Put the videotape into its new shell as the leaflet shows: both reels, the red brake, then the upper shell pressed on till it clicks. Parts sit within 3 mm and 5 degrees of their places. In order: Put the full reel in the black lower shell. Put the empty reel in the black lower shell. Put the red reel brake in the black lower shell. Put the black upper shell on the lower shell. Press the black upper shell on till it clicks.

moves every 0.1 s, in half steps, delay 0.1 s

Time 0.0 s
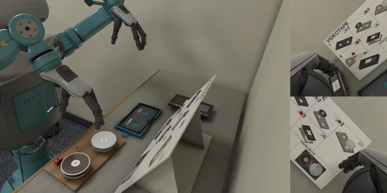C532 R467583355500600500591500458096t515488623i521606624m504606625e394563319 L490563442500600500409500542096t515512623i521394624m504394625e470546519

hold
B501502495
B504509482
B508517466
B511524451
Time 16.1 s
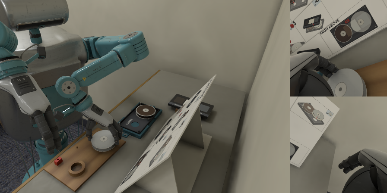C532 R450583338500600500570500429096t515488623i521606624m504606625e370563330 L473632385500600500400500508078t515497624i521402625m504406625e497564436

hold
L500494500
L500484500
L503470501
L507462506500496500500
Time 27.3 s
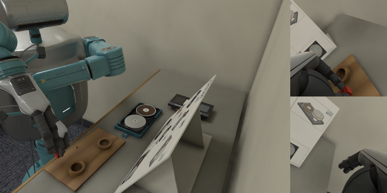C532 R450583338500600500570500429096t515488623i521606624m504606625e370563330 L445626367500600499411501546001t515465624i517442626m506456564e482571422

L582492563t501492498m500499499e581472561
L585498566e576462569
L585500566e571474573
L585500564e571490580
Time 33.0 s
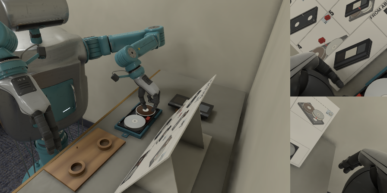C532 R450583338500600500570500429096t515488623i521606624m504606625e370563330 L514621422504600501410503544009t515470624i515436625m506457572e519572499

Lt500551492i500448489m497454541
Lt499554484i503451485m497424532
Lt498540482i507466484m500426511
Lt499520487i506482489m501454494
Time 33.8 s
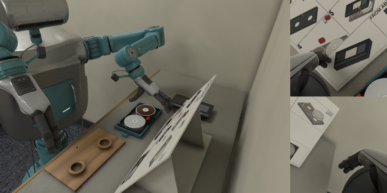C532 R450583338500600500570500429096t515488623i521606624m504606625e370563330 L514622422504600501410503544096t515536607i521370607m504370609e519572500

L517500517500528500500t500488509i500513510m500513510
L527502530503546501500t500489507i500514510m500513509
L535502542503562503500t500492504i500507504m500506504
L542502548501572504500i500505503m500505503
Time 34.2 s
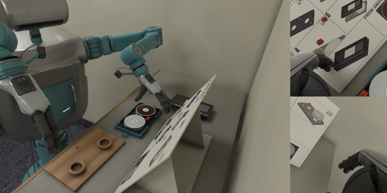C532 R450583338500600500570500429096t515488623i521606624m504606625e370563330 L518622426504600502424502565096t515524617i521384618m504384620e515577516

L543502550501576502500t500497502
L543502550503578501500t500499501m500502501
L545502549503578501500t500506496
L553502548501578502500t500501499
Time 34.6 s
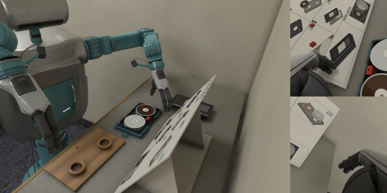C532 R450583338500600500570500429096t515488623i521606624m504606625e370563330 L527622437502600501470499595096t515520619i521387620m504387621e507582531

L559502548501578502500t500491502i500506502m500504501
L575502538501572502500t500498501i500500501m500500501
L592504527501564502500t500495502i500503501m500502501
L599504518500554500500t500486504i500511503m500506501e543480421
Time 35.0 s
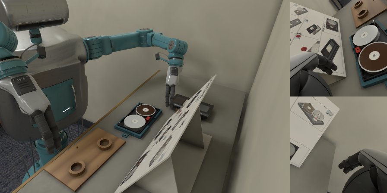C532 R450583338500600500570500429096t515488623i521606624m504606625e370563330 L541623446501600500523500597096t515517619i521389621m504388622e511581525

L598504509500542500500t500501500i500499499m500499499e544480404
L584506506500528500500m500497499e534486410
L560514507502518499500
L534512506502510499500
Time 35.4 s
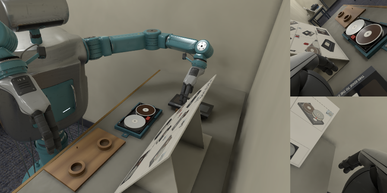C532 R450583338500600500570500429096t515488623i521606624m504606625e370563330 L560624449499600499549502587096t515517620i521389621m504388622e518579507

L514506503
L504502500
hold
hold
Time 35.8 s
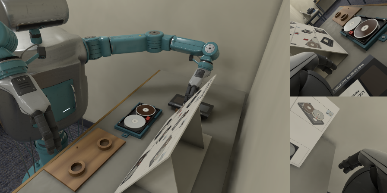C532 R450583338500600500570500429096t515488623i521606624m504606625e370563330 L563625449499600499551501586096t515519619i521388620m504387622e519579504

L500506500502500499500
L500518500
L498528501
L498536501501500497500
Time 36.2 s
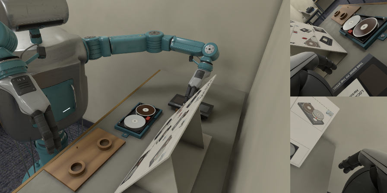C532 R450583338500600500570500429096t515488623i521606624m504606625e370563330 L563628449500600500551500586096t515519619i521388620m504387622e519580504

L500536500
L500532500
L500520500
hold
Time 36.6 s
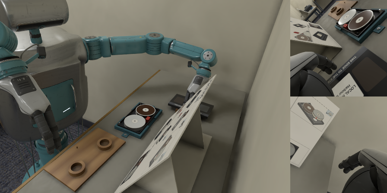C532 R450583338500600500570500429096t515488623i521606624m504606625e370563330 L563635449501600501551499586096t515519619i521388620m504387622e519583505

hold
L500500500i500502501m500502501
Lt500492503i501507502m500507501
Lt501492503
Li501507502m500507501
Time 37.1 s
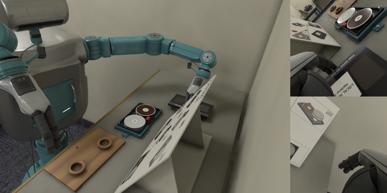C532 R450583338500600500570500429096t515488623i521606624m504606625e370563330 L563635449501600500551499586096t515516621i522392622m504391622e519583505

Lt501496502i500507502m500507501
Lt501495502i500507502m500507501
Lt501493502m500507500
Lt501490503i500507502m499507501
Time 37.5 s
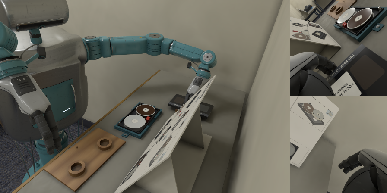C532 R450583338500600500570500429096t515488623i521606624m504606625e370563330 L563635449501600501551499586096t516513622i522397623m504398623e519583505

Lt501488503
hold
Li500506501m500506500
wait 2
L500496500
L500486500
L500468500
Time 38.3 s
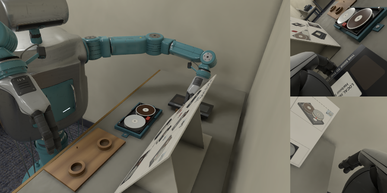C532 R450583338500600500570500429096t515488623i521606624m504606625e370563330 L563634449501600501552499586096t517513623i522398623m504398623e519582505

L494456502500504500500
L470452516500520500500
L442460533500536500500
L422474543500548500500e485492551
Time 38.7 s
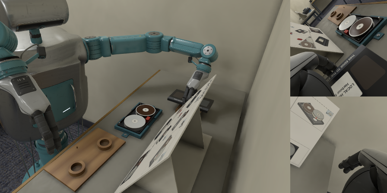C532 R450583338500600500570500429096t515488623i521606624m504606625e370563330 L559626451501600500560499580096t517513623i522398623m504398623e518580509

L410490545501558502500e483496550
L405498530501564502500
L403500510501568502500
L408500478501568502500
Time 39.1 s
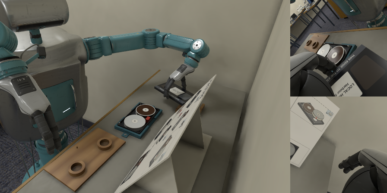C532 R450583338500600500570500429096t515488623i521606624m504606625e370563330 L540623459502600500588498548096t517513623i522398623m504398623e515580518

L414500449501566502500
L421502430501564502500
L427502423501560502500e523484416
L432500419501558502500e520482407
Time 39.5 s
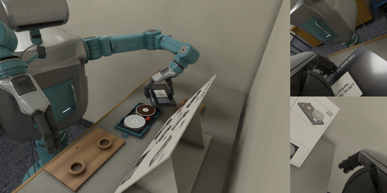C532 R450583338500600500570500429096t515488623i521606624m504606625e370563330 L522624448502600500600498502096t517513623i522398623m504398623e519578505

L433500421501558502500e514484402
L436508424500554500500e509492400
L441512431498548501500e502496409
L461524455498532501500
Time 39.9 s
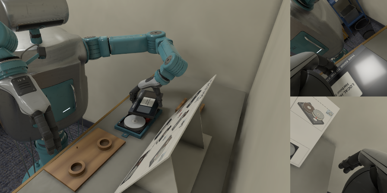C532 R450584338500600500570500429096t515488623i521606624m504606625e370563330 L509624431501600500592499462096t517513623i522398623m504398623e521576484

L483532479498516501500
L496524495
hold
L500500500500500500500
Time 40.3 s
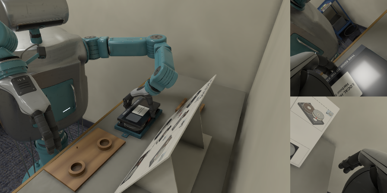C532 R450583338500600500570500429096t515488623i521606624m504606625e370563330 L505629426501600499587499451096t517513623i522398623m504398623e521578481

hold
hold
L500506500501500497500
L498512501500502496500
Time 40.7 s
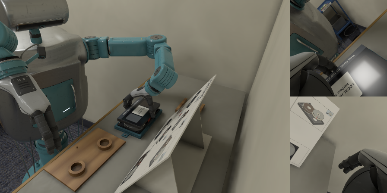C532 R450583338500600500570500429096t515488623i521606624m504606625e370563330 L505630426501600499587499451096t517513623i522398623m504398623e521578480

L498514501
L500512500
L500512500
L500510500
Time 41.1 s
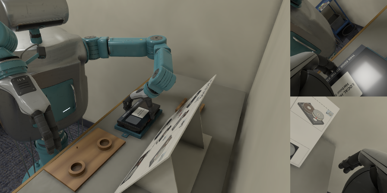C532 R450583338500600500570500429096t515488623i521606624m504606625e370563330 L505632426503600499587497450096t517513623i522398623m504398623e521579480

L500506500
L500504500
hold
hold
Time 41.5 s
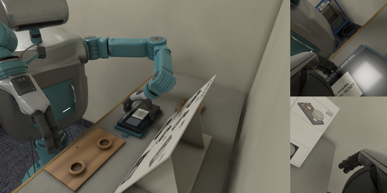C532 R450583338500600500570500429096t515488623i521606624m504606625e370563330 L505634426503600500587497450096t517513623i522398623m504398623e521579480

hold
Lt500494501i500503500m500503500
Lt501500500i500500501m500501500
L500498500t500501500i500499500m500499500
Lt499503499i500499500m500499500
Lt499502500i500498500m500498500
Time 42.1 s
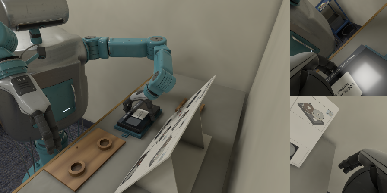C532 R450583338500600500570500429096t515488623i521606624m504606625e370563330 L505634426503600500587497450096t518515622i522396623m504397623e521579480

Lt500502500i500497500m500497500
Lt499504498i500493498m500493500
Lt499503498i499494498m500493499
Lt498501499i499497499m501496500
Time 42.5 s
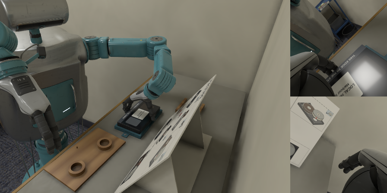C532 R450583338500600500570500429096t515488623i521606624m504606625e370563330 L505634426503600499587497450096t517518621i522389622m503390623e521579480

Lt499499500
Li500502500
L500496500t500499500i500501500
L500490500
L500482500
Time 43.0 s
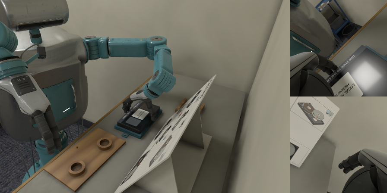C532 R450583338500600500570500429096t515488623i521606624m504606625e370563330 L505633426503600499587497450096t515517621i521390622m504389623e521579480

L500476500
L500472500
L500478500
L500488500
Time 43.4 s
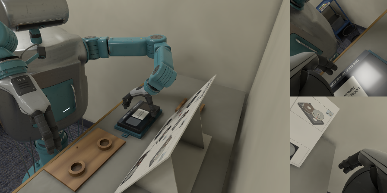C532 R450583338500600500570500429096t515488623i521606624m504606625e370563330 L505627426503600499587497450096t515517620i521390622m504389623e521577480

hold
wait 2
L499502498t500495503i500505503m500506502
Lt500490504i500510504m500512502
L499504498t500489503i500513503m500512501e500496494
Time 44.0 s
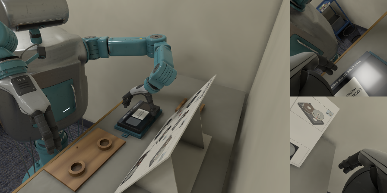C532 R450583338500600500570500429096t515488623i521606624m504606625e370563330 L505627426503600500587497450096t515515622i521391623m504392624e521577480

L500504496501500502500t500489502i500513502m500510501e499494492
L500502496t500494500i500509499
L501502497501500502500t499498500i500502499m500506500
L499502498t499498500i500503500
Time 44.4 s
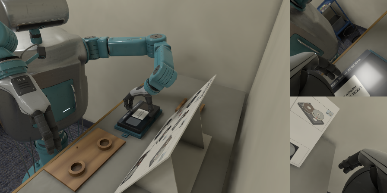C532 R450583338500600500570500429096t515488623i521606624m504606625e370563330 L505628425502600500587498450082t516503624i521407625m504404626e521576479

L499502498501500502500t500494500m500505500
L499502496t500495500i500503500
L501504497t500499500i500501500m500501500
L501508497t500493501i500506500m500503500
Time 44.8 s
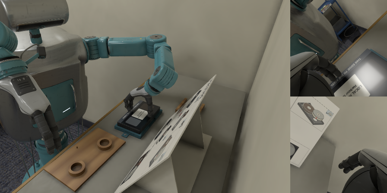C532 R450583338500600500570500429096t515488623i521606624m504606625e370563330 L504628425501600500587499450073t515498624i521410625m505409625e521577478

L500512500t500499500i500499500m499500500
L500512500i500499500
L500514500500500500500
L500518500
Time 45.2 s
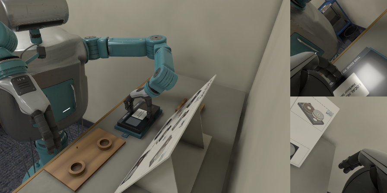C532 R450583339500600500570500429096t515488623i521606624m504606625e370563330 L504630425500600500587500450070t515496625i521411626m504411625e521578478

L502522499m500498501
L502524499i500498500
L502526499500500500500i500498500m500497501
hold
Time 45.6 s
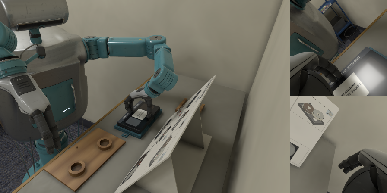C532 R450583339500600500570500429096t515488623i521606624m504606625e370563330 L504630425500600500587500450070t516496624i521411625m505411625e521578478

Lt499501500m499497501
Li500497500
Lt499502500
L502524499t499504500i499495500m499494502
L500514500t499510500i499489499m499487501
L500498500t499517498i499483498m499479500
L503476501500498500500t499522495m499474499
L502454506499494498500t500511498i501493499m499480498
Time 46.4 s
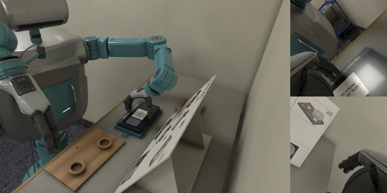C532 R450584338500600500570500429096t515488623i521606624m504606625e370563330 L505629425500600501587501450096t515508624i520397624m504396626e521578478

L507452519499484498500t500502500i501499500m500499500e500476532
L512466532500472500500m501507501e500482551
L517478538500466500500m501508501
L518486540500464500500
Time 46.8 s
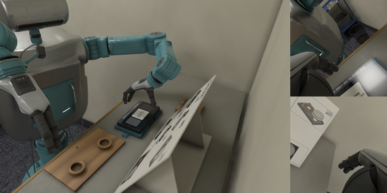C532 R450583338500600500570500429096t515488623i521606624m504606625e370563330 L506620430500600500593500464096t515514622i521394624m504391625e521574488

L518490540500464500500t501499500
L518492540500464500500m500501500
L518492540500464500500
L518492540500464500500
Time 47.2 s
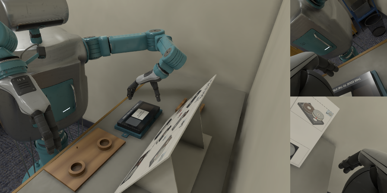C532 R450583338500600500570500429096t515488623i521606624m504606625e370563330 L510618438501600500599499490096t515512623i521394624m504393625e519575501

L517492538500464500500
L519492538500464500500
L518492540500464500500
L518492540501462502500
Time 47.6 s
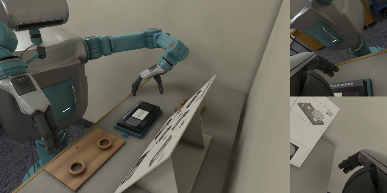C532 R450583338500600500570500429096t515488623i521606624m504606625e370563330 L514616447501600500599499517096t516512623i521394624m504394625e516577514

L518492540501464502500
L517492538500464500500
L517492538500464500500
L518492540500464500500
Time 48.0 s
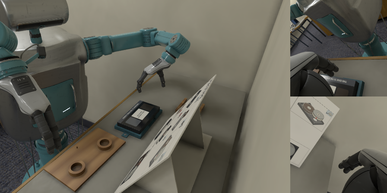C532 R450583338500600500570500429096t515488623i521606624m504606625e370563330 L518614455500600500590500543096t516512623i521394624m504394625e511580525

L518492540500464500500
L518492540500464500500
L520492540500464500500
L519494538500464500500
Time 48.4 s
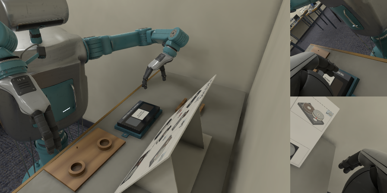C532 R450583338500600500570500429096t515488623i521606624m504606625e370563330 L521613464500600500575500566096t516512623i521394624m504394625e504583535

L517494538502466499500
L514492537502468499500
L513492529500472500500e478516526
L510496522500478500500e485514517
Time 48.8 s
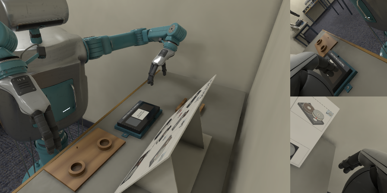C532 R450583338500600500570500429096t515488623i521606624m504606625e370563330 L525611472500600500557500582096t516512623i521394624m504394625e498586541

L507498512e493508509
Le498502505
L500500500500500500500
hold
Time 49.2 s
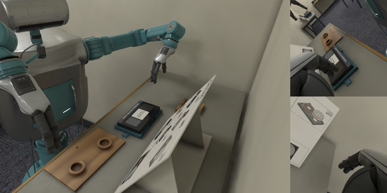C532 R450583338500600500570500429096t515488623i521606624m504606625e370563330 L526611474500600500551500586096t516512623i521394624m504394625e497587542

hold
hold
hold
hold
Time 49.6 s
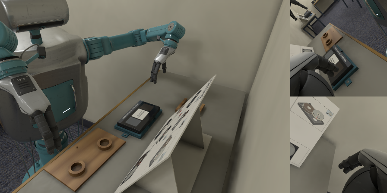C532 R450583338500600500570500429096t515488623i521606624m504606625e370563330 L526611474500600500551500586096t516512623i521394624m504394625e497587542

hold
hold
hold
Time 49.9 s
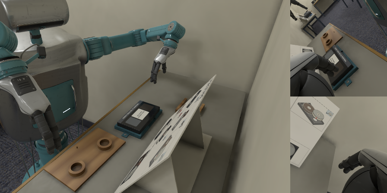C532 R450583338500600500570500429096t515488623i521606624m504606625e370563330 L526611474500600500551500586096t516512623i521394624m504394625e497587542

hold
hold
hold
hold
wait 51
done
